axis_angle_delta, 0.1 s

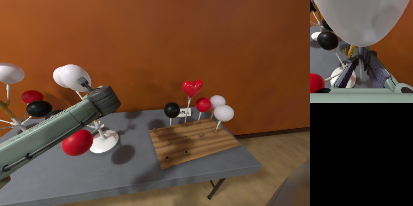R 768 -2 416, 93 19 -30, 29 -89 34, 8. Base. Camera 234 -45 642, 74 -42 -52, -50 -87 0

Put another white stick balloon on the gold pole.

position: 2.1 5.2 1.0; rotation: -0.44 -0.39 0.81 5.6; gripper: 0.0
base: 0.0 0.0 0.0
